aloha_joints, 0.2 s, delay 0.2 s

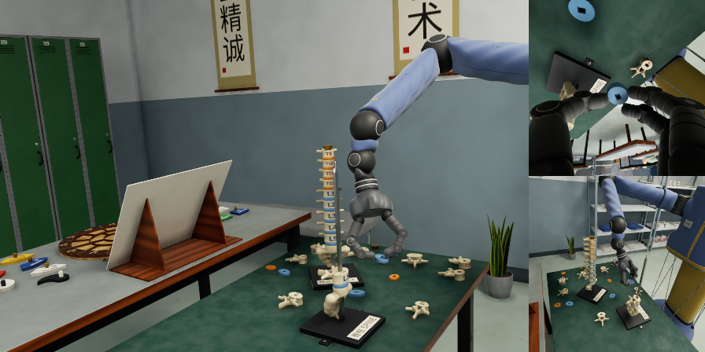R joints 105 27 -120 115 -47 22 -33, 577 15 143, -32 29 -90, -83 -54 12, 23, tips 0 -24 159, 15 24 161, -15 18 159. Torso joints 645. Base. Camera 56 1116 596, 62 -77 -18, -79 -61 -7
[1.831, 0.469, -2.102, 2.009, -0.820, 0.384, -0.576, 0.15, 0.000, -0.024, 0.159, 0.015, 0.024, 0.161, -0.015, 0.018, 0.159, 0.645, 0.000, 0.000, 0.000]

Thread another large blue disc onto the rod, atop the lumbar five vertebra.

[1.914, 0.540, -1.980, 2.083, -0.833, 0.422, -0.253, 0.05, 0.000, -0.021, 0.158, 0.015, 0.019, 0.159, -0.015, 0.018, 0.159, 0.644, 0.000, 0.000, 0.000]
